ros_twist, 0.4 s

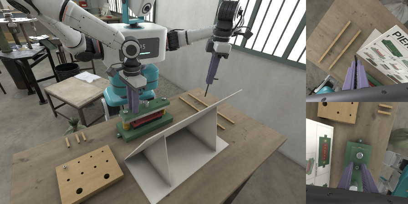R 331 -110 128, 0 0 -100, -99 -17 0, 25. L 411 212 239, 0 -1 -100, 83 -56 1, 4. Base. Camera 836 -284 539, -72 38 -58, 44 90 4

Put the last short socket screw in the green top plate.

right_twist: {linear: {x: 0.013, y: -0.040, z: 0.067}, angular: {x: 0.00, y: 0.00, z: 0.51}}
right_gripper: {position: 0.025}
left_twist: {linear: {x: 0.000, y: 0.000, z: 0.000}, angular: {x: 0.00, y: 0.00, z: 0.00}}
left_gripper: {position: 0.000}
cmd_vel: {linear: {x: 0.000, y: 0.000}, angular: {z: 0.000}}
